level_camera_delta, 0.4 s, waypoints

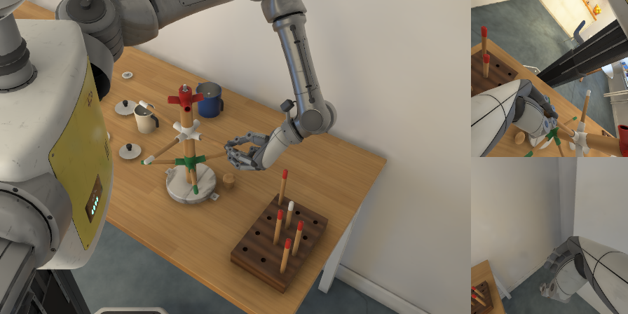R 135 539 76, 4 76 64, 100 1 -7, 30, tips 15 28 134, 25 73 136, 7 74 135, -11 43 72. L 11 786 788, -82 30 48, 23 -60 77, 0, tips 18 -43 133, 25 -53 134, 7 -64 136, -11 -43 62. Base. Camera 1026, 2 72 69, 100 -3 0

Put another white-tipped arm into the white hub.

R499500501500500500500 L500504500503502505501t502493498i500502500m499508497r500499499 B501500500
